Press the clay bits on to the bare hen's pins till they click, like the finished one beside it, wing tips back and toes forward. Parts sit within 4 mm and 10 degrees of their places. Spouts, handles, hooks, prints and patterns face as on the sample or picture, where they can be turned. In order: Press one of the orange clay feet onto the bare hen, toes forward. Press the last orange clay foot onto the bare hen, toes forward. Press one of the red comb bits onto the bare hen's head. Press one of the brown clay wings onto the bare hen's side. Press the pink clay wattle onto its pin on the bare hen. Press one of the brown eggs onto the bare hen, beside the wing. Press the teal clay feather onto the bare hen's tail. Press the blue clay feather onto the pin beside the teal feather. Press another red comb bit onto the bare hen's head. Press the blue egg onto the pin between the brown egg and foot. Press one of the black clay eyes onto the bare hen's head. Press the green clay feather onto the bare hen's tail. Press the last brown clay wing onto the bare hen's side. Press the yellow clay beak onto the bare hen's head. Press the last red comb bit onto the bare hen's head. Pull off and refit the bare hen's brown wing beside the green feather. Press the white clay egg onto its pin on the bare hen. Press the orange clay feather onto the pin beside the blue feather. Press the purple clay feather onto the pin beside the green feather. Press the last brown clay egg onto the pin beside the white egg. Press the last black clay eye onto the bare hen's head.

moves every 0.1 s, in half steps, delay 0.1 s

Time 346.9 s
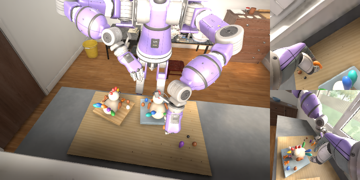C547 R507613373520598504561491421010t515529625i515565625m507544574r490541566e423548431 L540650334502591541505459591006t515469624i516439625m507456564r490458557e597566378

L479484571529498498500
L487502550518498499500
L495508526
hold
L501500502
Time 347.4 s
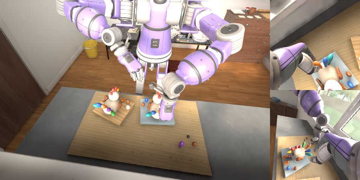C547 R507613374520598504561491421010t515529625i515565625m507544574r490541566e422548431 L536648348502583556502444583007t515469624i516439625m507455563r490457556e596566378

hold
hold
L500500500496500499500
L500502500492500500500
L501504502494500500500
L501504504
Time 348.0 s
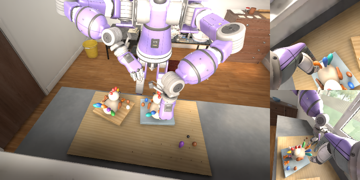C547 R507613373520598504561491421010t515529625i515565625m507544574r490541566e422548431 L536648348502585553503447585007t515469624i516439625m507455563r490457556e597565378

L501504504
L501506504
L501506504
L499506504
hold
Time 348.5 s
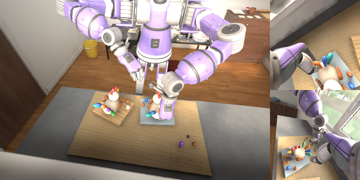C547 R507613374520598504561491421010t515529625i515565625m507544574r490541566e422548431 L536649349502585553502447585007t515469624i516439625m507455563r490457556e598565378

hold
hold
L500502500t503478492i504523490
L501504502t504466485i506534483
L501508504t505464483i507536480
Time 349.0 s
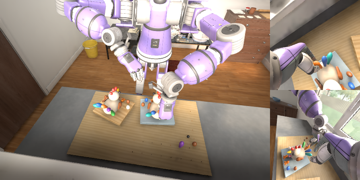C547 R507613374520598504561491421010t515529625i515565625m507544574r490541566e422548431 L536650350502585553502447585006t515469624i517439625m507455563r490457556e597566378

L500510508t505463482i506537480
L501514510i507536480
L501518512
L502520514
L503522516
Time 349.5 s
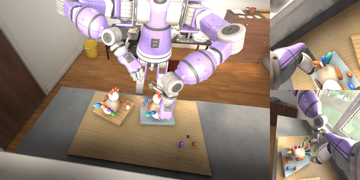C547 R507613374520598504561491421010t515529625i515565625m507544574r490541566e423548431 L536650350502585552502448585006t515468624i516439625m507455563r490457556e598566378

hold
hold
L502522514
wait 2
L502510508t502480493i503520492
L501498498t501500500i500501500
L504486486t500501500i500499500
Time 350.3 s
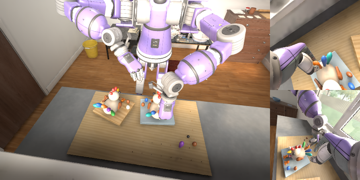C547 R507613374520598504561491421010t515529625i515565625m507544574r490541566e423548431 L536650350502585553502447585006t515468623i515439625m507455563r490457556e598566378

L509478474496502499500t500501500i500499500
L526478453485502500500t500501500i500498500e511480503
L541492440473502502500t500502500i500497500e527482507
L554508434466504504500t500508500i500491500m500502503r500502504e538492510
L559520437463504502500t500512500i500487500m500501507r500501505
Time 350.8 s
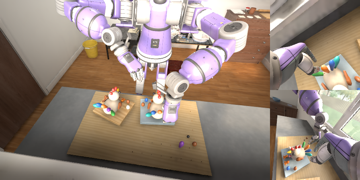C547 R507613374520598504561491421010t515529625i515565625m507544574r490541566e422548431 L541647341502589545503455589010t515471624i515436625m507455563r490457556e600563379

L560530441463504502500m500501509r500501505
L560536443463504502500r500501506
L560536443461504503500m500500504
L554536449466504504500
L541536463474504504500r500500501
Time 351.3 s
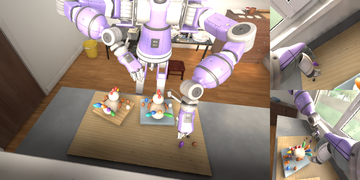C547 R507613373520598504561491421010t515529625i515565625m507544574r490541566e423548431 L556654324501599514508486599028t515483624i515423625m507457573r490460565e611567382

L526532476482502501500r500500501
L511520488
hold
hold
hold
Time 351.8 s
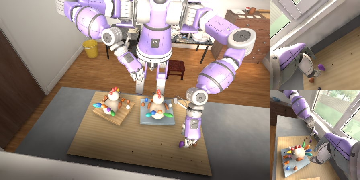C547 R507613373520598504561491421010t515529625i515565625m507544574r490541566e423548431 L562660318500600500510500599028t515483624i515423625m507457574r490460566e614572383

L502520499t500495500i499505500e493506496
L502538499
L500548500i500505500
L499540498t500497500i500505500
L500528500t500497500i500505500
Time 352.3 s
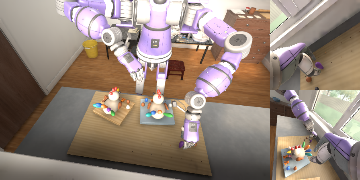C547 R507613373520598504561491421010t515529625i515565625m507544574r490541566e422548431 L562668318500600500510500600020t515479624i515429625m507457574r490460566e612577383

L500516500i500505500
Lt500497500i500505500
L500502500t500497500i500505500
Lt500497500i501505500
Lt500497500i501505500
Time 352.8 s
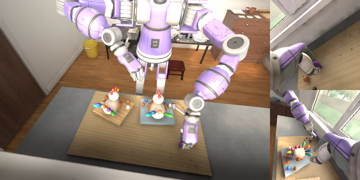C547 R507613374520598504561491421010t515529625i515565625m507544574r490541566e422548431 L562670318500600500510500600013t515475624i515436626m507457574r490460566e611579383

Lt500497500i501505500
Lt500496500i500503500
Li500505498
L500500500t501489497i502512495m500500498r500500497
L500494500t501482494i503519492m500500497
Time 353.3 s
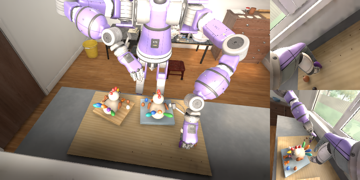C547 R507613374520598504561491421010t515529625i515565625m507544574r490541566e422548431 L562670318500600500510500600009t515473624i516440625m507457574r490460566e611579383

L500484500t502481494m500500497r500500497
L499472502501500502500t502480494i503518493m500500497r500500497
L497466509503502503500t502481494m500500497
L493462519513504509500m500500497r500500497
L488460524522504517500m500500497r500499497
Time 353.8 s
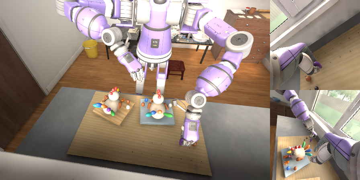C547 R507613374520598504561491421010t515529625i515565625m507544574r490541566e422548431 L562664319498600502511498599007t515471624i516441625m507457569r490460561e614576383

L486458529527504521500e524474510
L483460534530506523500m500500497r500499498
L484458536530508523500
L482462539530508523500i503519493m500499497r500499498
L482466539530506523500
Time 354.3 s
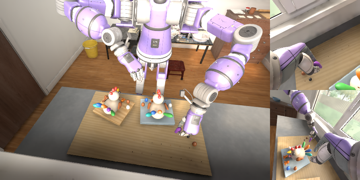C547 R507613374520598504561491421010t515529625i515565625m507544574r490541566e423548431 L557654328481595526518478596007t515471624i516441625m507456565r490458557e619569386

L481470541530506523500
L479476544530506523500
L476482545529506521500
L474494545527506521500
L474506545525506520500
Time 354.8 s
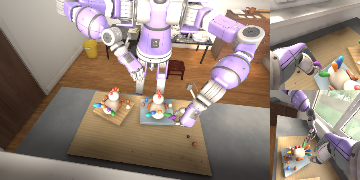C547 R507613374520598504561491421010t515529625i515565625m507544574r490541566e423548431 L551647340467580549529459587008t515471624i516441625m507455563r490458556e624572388

L478518540517504514500
L482522530
L489516518502500501500
hold
hold
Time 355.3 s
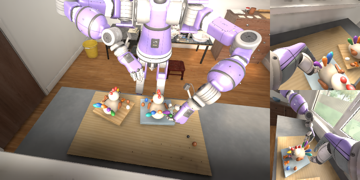C547 R507613374520598504561491421010t515529625i515565625m507544574r490541566e423548431 L546650348462572558534453581008t515471624i516441625m507455563r490458556e624577389

hold
L499504496504502501500
L499508496506502500500
L498508499504502501500
L498506501
L497504503e497496497
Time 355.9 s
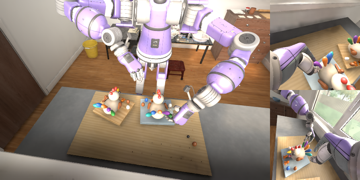C547 R507613373520598504561491421010t515529625i515565625m507544574r490541566e423548431 L546651348462570560535451580008t515471624i516441625m507455563r490458556e622578388

L497504503
L497504505
L497504503
L499504502
hold
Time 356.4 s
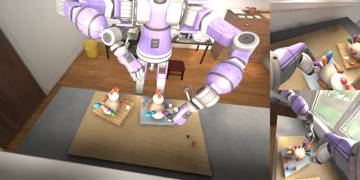C547 R507613374520598504561491421010t515529625i515565625m507544574r490541566e422548431 L545652349462570560536451579008t515471624i516441625m507455563r490458556e622578388

hold
hold
L500502500t503472489i506528486r500499500
L499504502t504464484i508536480
L497506505t504463483i508536479
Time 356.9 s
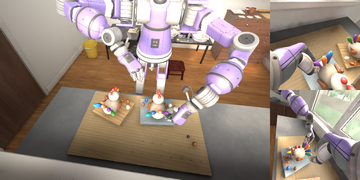C547 R507613374520598504561491421010t515529625i515565625m507544574r490541566e422548431 L545653349462570560535451580007t515471624i516441625m507455563r490457556e622578388

L496508507t504462482i508537478
L495512510
L493516512
L492518515
L490518515
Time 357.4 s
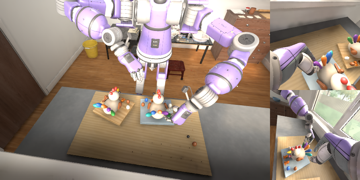C547 R507613374519598504561491421010t515529625i515565625m507544574r490541566e423548431 L545654349461570560535451580007t514470624i516441625m507455563r490457556e622579388

hold
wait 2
L496508507t503480494i504520492
L502498499t501500500i500501500
L509488489t499501500i499499500
L516480477498500499500t498501500i497499500
